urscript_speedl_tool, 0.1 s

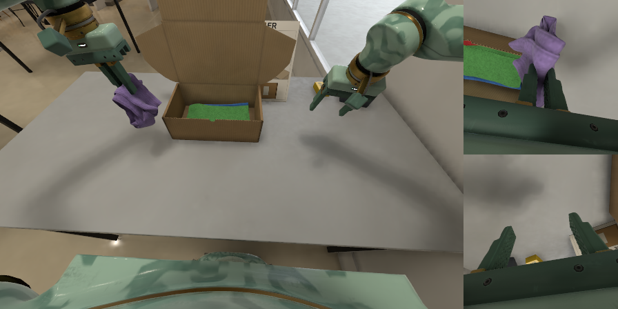R 281 300 363, 1 96 27, -97 -5 22, 75. L -261 230 353, 13 99 2, -99 13 7, 10. Base. Head 3 56. Camera 477, 0 83 56, 100 0 0

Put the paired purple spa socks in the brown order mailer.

speedl(in_tool([0.000, 0.000, 0.000, 0.00, 0.00, 0.00]), a=5) # right
rq_move(81) # right
speedl(in_tool([-0.099, -0.130, -0.007, -0.06, -0.06, 0.01]), a=5) # left
rq_move(237) # left
set_base([0.000, 0.000, 0.00])
set_head([0.00, 0.00])
